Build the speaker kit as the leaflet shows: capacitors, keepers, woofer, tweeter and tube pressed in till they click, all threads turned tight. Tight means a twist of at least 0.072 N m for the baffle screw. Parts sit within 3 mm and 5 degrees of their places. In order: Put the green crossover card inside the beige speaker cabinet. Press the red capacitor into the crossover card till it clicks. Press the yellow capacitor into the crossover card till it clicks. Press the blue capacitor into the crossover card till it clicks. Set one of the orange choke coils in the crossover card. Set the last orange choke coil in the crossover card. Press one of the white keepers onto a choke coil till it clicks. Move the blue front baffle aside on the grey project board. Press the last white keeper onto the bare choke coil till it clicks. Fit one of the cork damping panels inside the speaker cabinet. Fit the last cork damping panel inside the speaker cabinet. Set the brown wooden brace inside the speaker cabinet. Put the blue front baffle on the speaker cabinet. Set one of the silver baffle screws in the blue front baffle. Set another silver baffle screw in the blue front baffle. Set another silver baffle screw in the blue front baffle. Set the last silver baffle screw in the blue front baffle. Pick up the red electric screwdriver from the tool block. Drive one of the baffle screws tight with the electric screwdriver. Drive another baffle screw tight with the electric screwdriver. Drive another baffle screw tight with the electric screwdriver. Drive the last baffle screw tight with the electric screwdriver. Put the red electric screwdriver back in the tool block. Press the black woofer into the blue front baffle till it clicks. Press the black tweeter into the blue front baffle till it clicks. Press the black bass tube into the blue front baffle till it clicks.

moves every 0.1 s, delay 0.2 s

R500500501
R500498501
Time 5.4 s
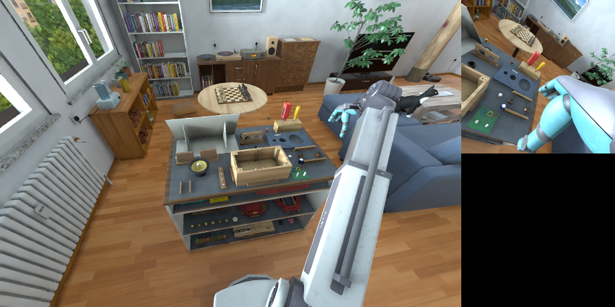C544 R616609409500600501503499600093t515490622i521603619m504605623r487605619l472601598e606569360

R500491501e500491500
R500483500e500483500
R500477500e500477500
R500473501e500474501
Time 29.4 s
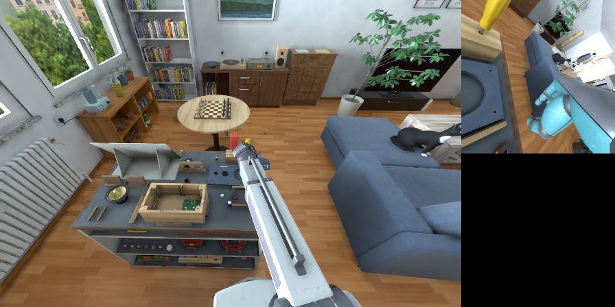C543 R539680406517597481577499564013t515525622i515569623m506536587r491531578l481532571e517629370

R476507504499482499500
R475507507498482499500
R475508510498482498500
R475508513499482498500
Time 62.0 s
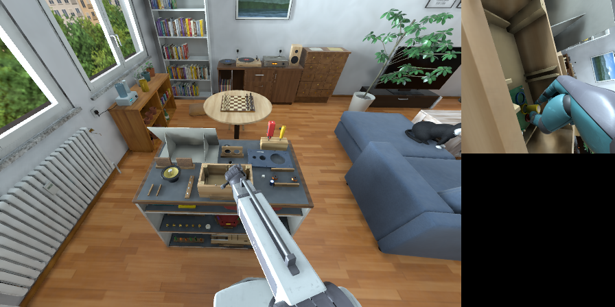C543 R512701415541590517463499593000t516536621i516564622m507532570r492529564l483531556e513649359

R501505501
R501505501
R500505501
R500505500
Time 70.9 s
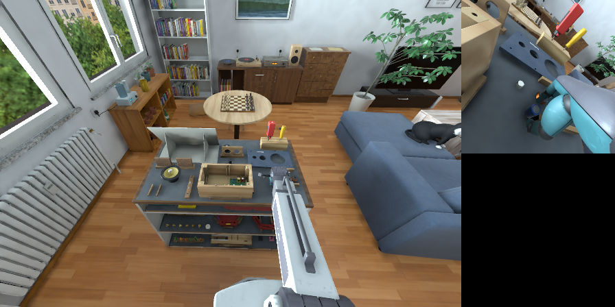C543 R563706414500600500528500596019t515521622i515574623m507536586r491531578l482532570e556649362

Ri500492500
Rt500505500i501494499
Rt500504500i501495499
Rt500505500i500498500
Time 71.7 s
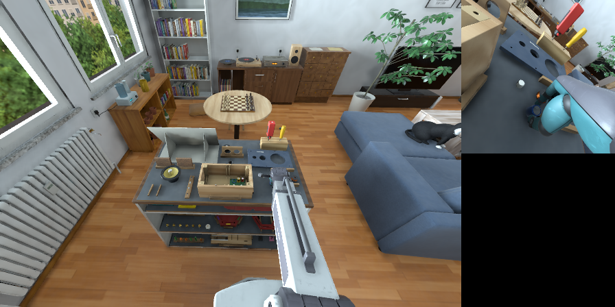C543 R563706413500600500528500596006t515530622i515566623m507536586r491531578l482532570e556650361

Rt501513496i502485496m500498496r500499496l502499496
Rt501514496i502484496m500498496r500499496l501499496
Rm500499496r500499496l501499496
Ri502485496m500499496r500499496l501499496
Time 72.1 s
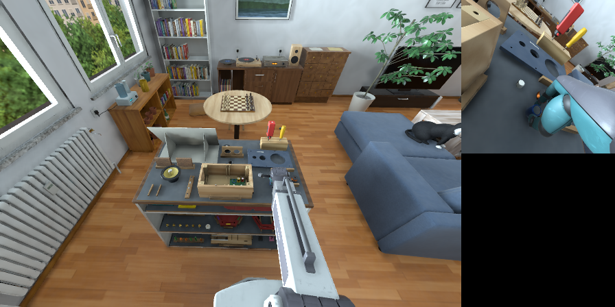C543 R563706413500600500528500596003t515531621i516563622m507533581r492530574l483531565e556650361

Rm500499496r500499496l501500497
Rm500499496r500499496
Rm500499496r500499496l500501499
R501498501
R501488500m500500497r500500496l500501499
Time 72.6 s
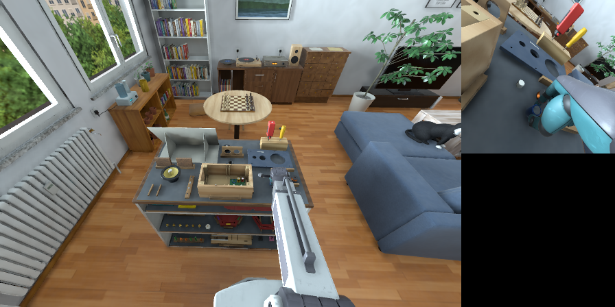C543 R563706413500600500528500596002t515531622i516563622m507532576r492529569l484530559e556650361

R500475500
R499464501
R495458501m500501498r500500497l500500499
R482460502
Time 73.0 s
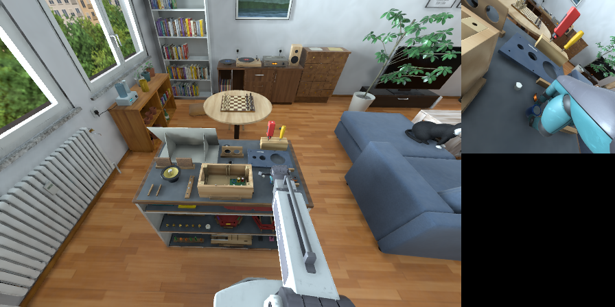C543 R563701413500600500528500596002t515531622i516563622m507532572r492528566l483531558e556645361

R468465503
R458472503
R453477503
R451483504500500501500
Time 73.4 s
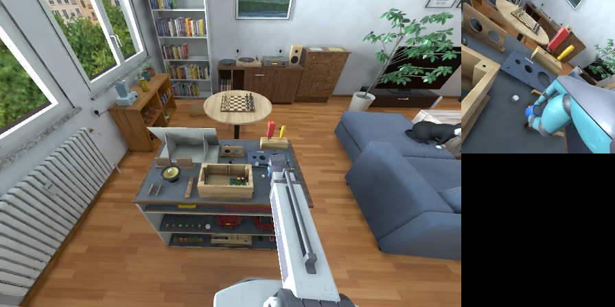C543 R555684414500600500528500596002t515531622i516563622m507532570r492528564l483531556e550631361

R450488504
R449495504501499501500
R448502504
R450509503
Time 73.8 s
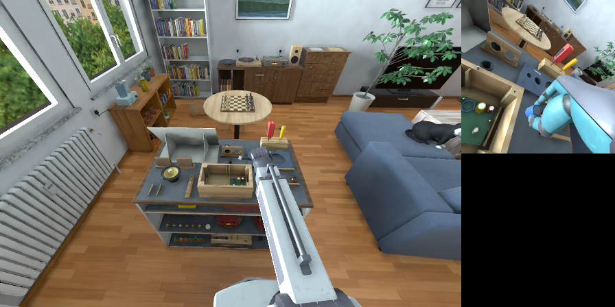C543 R534676414500600500528500596002t515531622i516563622m507533570r492528564l483531556e533625362

R453513503500500501500
R464521503
R478529502
R490533501
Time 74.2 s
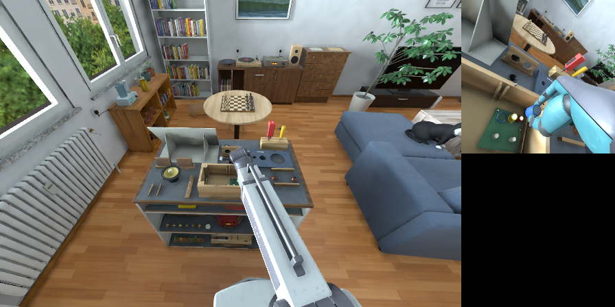C543 R512679415500600501528499596002t515531622i516563622m507533570r492528564l483531556e515628363

R498532501
R501528500
R501523500
R501513501
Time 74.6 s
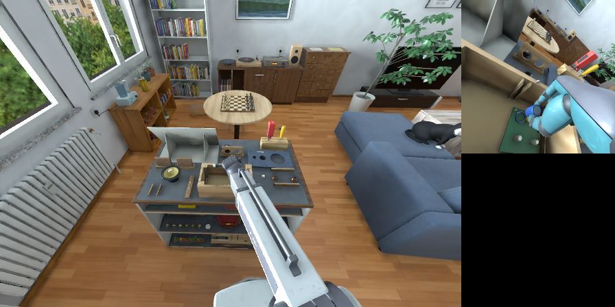C543 R505692416499600501528500596002t515531622i516563622m507533570r492528564l483531556e510638364

hold
R501500500
hold
hold
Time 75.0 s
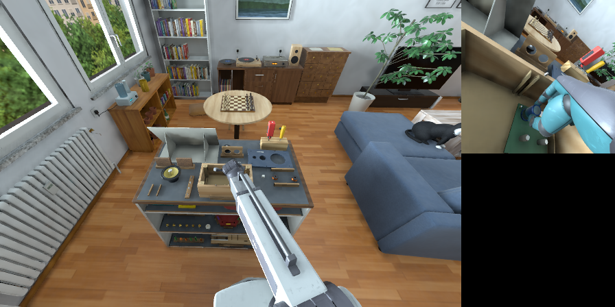C543 R505698416499600501527500596002t515531622i516563622m507533570r492528564l483531556e510644364

hold
hold
R502499501
hold
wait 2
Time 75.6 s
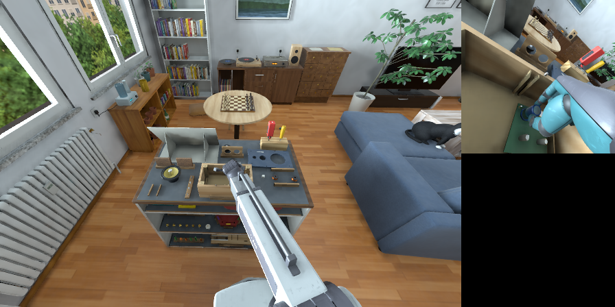C543 R505698416499600501527500596002t515531622i516563622m507533570r492528564l483531556e510644364

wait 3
R501501500
R500504500
R500505500
R500505501
R500506501
R500506500
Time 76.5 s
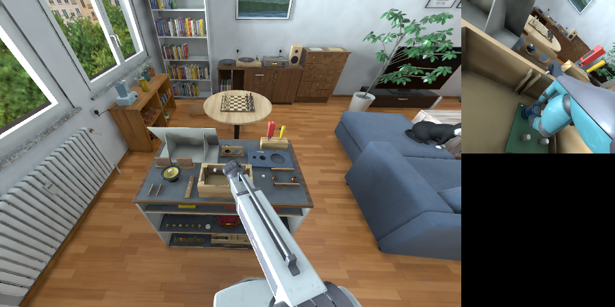C543 R505699415499600501528500596002t515531622i516563622m507533570r492528564l483531556e510645364

R500505500
R501504501
R501504501
R501504500
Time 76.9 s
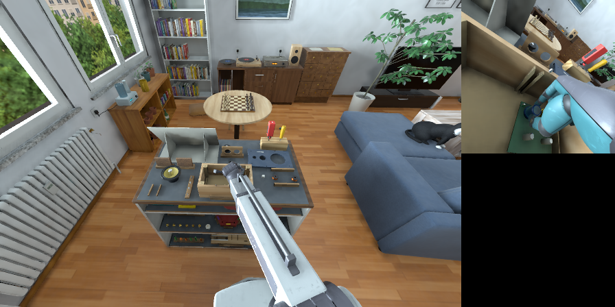C543 R505702415499600501527500596002t515531622i516563622m507533570r492528564l483531556e510647364

hold
R501500501
hold
hold
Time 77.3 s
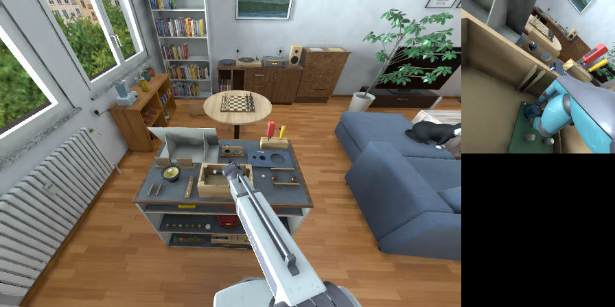C543 R505703416499600501527499596002t515531621i516563622m507533570r492528564l483531556e510647364

hold
hold
hold
R501501500t503520493i504478493r500501499l501500502
R501501500501500500500t503527489i505471489
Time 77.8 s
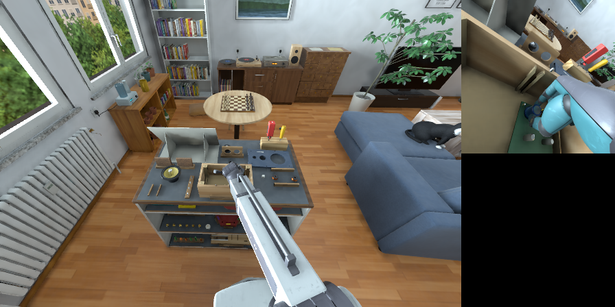C543 R505702416499600501527500596002t515531622i516563622m507533570r492528564l483531556e510647364

R501501500502500500500i505470489l501500501
R501502500i504470488
R501502500501500499500t504527488
R500502500502500499500
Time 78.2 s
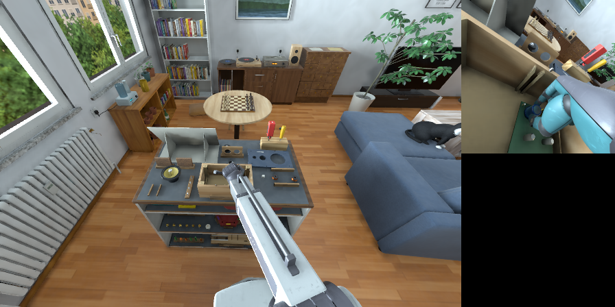C543 R505702415499600502528498596001t515531622i517563622m507533570r492529565l483531557e510647363

R500503500
R501504500501500500500
R501505500
R501507500
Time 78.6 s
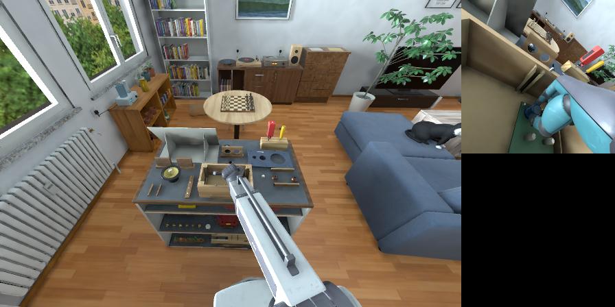C543 R505703415500600505527496596001t515532621i516563622m507533570r492529565l483531557e509648362

R501509500
R501510501t505525490i505470489
R501510501
R501510500t504526488i505470489
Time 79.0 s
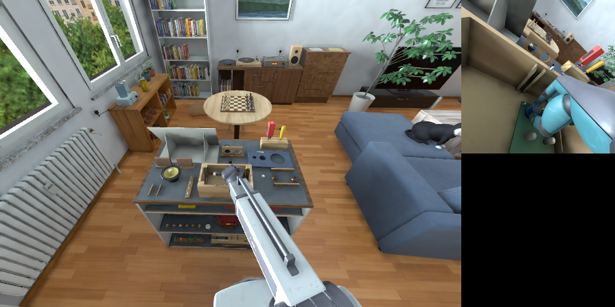C543 R505703416500600505527495596000t515533621i516564623m507533570r492529565l483531557e509649362

R501501501500500500500
R501500501
hold
hold
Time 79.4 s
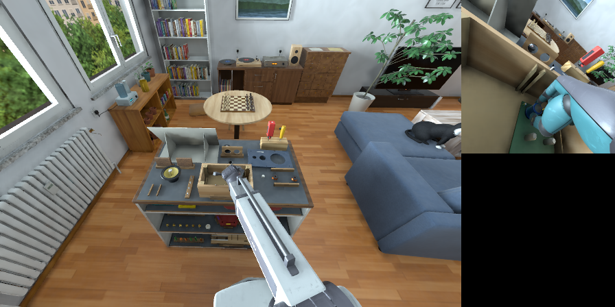C543 R505703416500600505527495596000t514534621i516565623m507533570r492529565l483531557e509649362

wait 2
R501501500t504522491i504475492
R501500500t501509497i501490498r500500499
Rt499500500i499500500r499500500
R500500500t499499500i499500500r499500500
R501499500t500499500i499500500r500500499
Rt500499500i499500500r500500499
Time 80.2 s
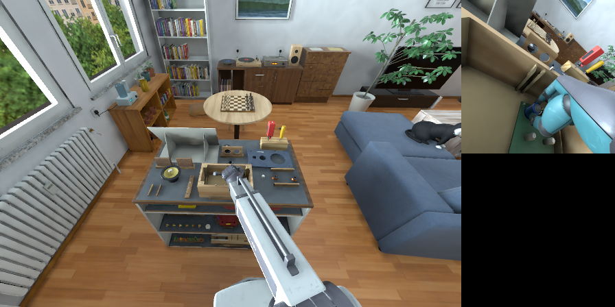C543 R505703415500600505527495596002t515533621i516566623m507533570r492529565l483531557e509649362

R501499501t500497500i499502500
Rt500492500i500506500m500500503r500500503l500500502
Ri500506500m500502506l499500508
Rt501495501i500503500m500502508r499502509l499500506
